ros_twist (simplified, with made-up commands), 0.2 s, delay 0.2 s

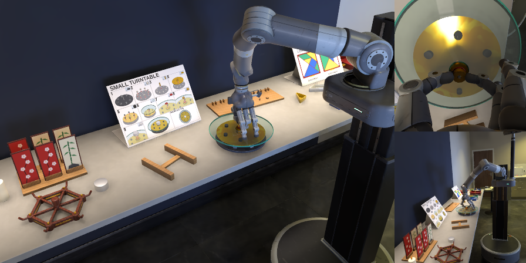R 281 -427 80, 1 5 -100, 12 99 6, 22, tips 0 -26 158, 30 95 176, 0 20 159, -30 97 176. Base. Camera 1101 822 972, -36 -77 -53, -89 45 -4

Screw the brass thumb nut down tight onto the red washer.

twist: {linear: {x: -0.001, y: -0.004, z: 0.000}, angular: {x: -0.01, y: 0.01, z: -0.21}}
gripper: {position: 0.007}
thumb: {thumb_x: 0.000, thumb_y: 0.000, thumb_z: 0.000}
index: {index_x: 0.000, index_y: 0.000, index_z: 0.000}
middle: {middle_x: 0.000, middle_y: 0.000, middle_z: 0.000}
ring: {ring_x: 0.000, ring_y: 0.000, ring_z: 0.000}
cmd_vel: {linear: {x: 0.000, y: 0.000}, angular: {z: 0.00}}
